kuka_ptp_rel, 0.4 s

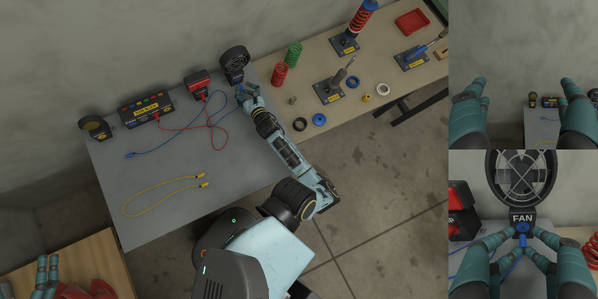R joints -29 24 24 113 -1 -27 125, 459 -520 66, 85 -41 -34, -43 -90 0, 25, tips 19 -21 131, 19 21 131, -19 9 131, -19 -9 131. L joints 95 118 -56 141 -68 29 -81, 409 283 509, 90 -43 -7, -43 -90 3, 112, tips 19 66 131, 19 -66 131, -19 -66 131, -19 66 131. Torso joints 689. Base. Camera 161 -68 1127, 17 -19 -97, -74 -67 0

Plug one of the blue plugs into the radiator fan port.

R: PTP_REL {A1 0.36, A2 0.20, A3 -0.10, A4 -0.38, A5 0.11, A6 0.01, A7 -0.05}
R: GRIP(25.5)
